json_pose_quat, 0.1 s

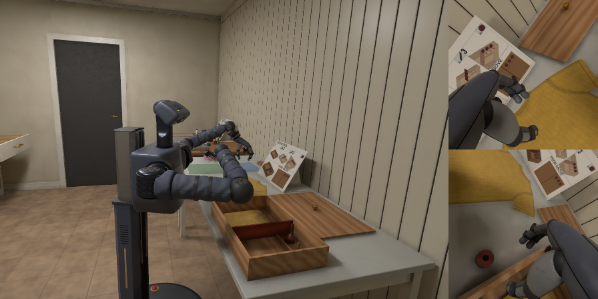R 340 157 147, 0 0 -100, 51 86 0, 64, tips 15 7 124, 23 86 125, 6 86 125, -10 40 66, -22 39 60. L 399 538 203, 0 0 -100, -100 6 0, 45, tips 15 -17 125, 23 -77 126, 7 -77 125, -10 -40 66, -21 -39 60. Base. Camera 414 -1128 605, -8 97 -21, 99 9 4
{"right": {"position": [0.340, 0.157, 0.147], "rotation": [0.000, 0.263, 0.965, -0.001], "gripper": 0.064, "thumb": [0.015, 0.007, 0.124], "index": [0.023, 0.086, 0.125], "middle": [0.006, 0.086, 0.125], "ring": [-0.010, 0.040, 0.066], "little": [-0.022, 0.039, 0.060]}, "left": {"position": [0.399, 0.538, 0.203], "rotation": [0.000, 0.685, -0.728, -0.002], "gripper": 0.045, "thumb": [0.015, -0.017, 0.125], "index": [0.023, -0.077, 0.126], "middle": [0.007, -0.077, 0.125], "ring": [-0.010, -0.040, 0.066], "little": [-0.021, -0.039, 0.060]}, "base": [0.000, 0.000, 0.000]}

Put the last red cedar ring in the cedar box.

{"right": {"position": [0.330, 0.176, 0.123], "rotation": [-0.002, 0.264, 0.964, 0.000], "index": [0.023, 0.085, 0.125], "little": [-0.021, 0.039, 0.060]}, "left": {"rotation": [0.000, 0.685, -0.729, -0.003], "gripper": 0.046, "thumb": [0.015, -0.016, 0.125]}}
